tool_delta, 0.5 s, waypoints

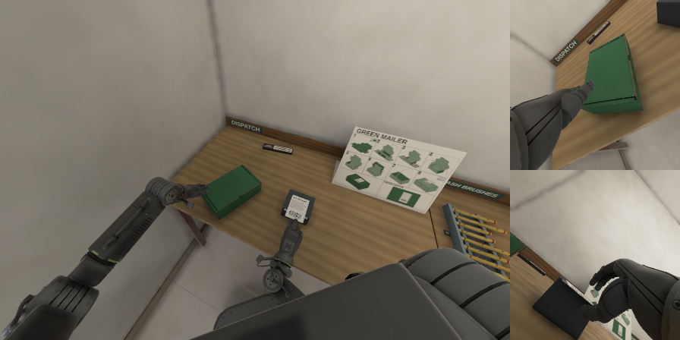R 142 643 272, 36 53 76, 23 -85 48, 34, tips 13 16 104, 20 62 105, 5 62 105, -8 34 55, -18 32 50. L -240 606 350, -4 99 -13, -27 -14 -95, 25, tips 47 -87 62, 23 -121 81, 4 -129 86, -15 -122 81, -34 -103 72. Base. Head -16 49. Camera 731, 0 75 66, 100 0 0

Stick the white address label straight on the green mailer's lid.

R501511539500501499499t500500500i500500500m500500500r500500499l500500500 L500500500500500500499t501500500i500500501m500500500r500499499l500500499 B500500500 E499500
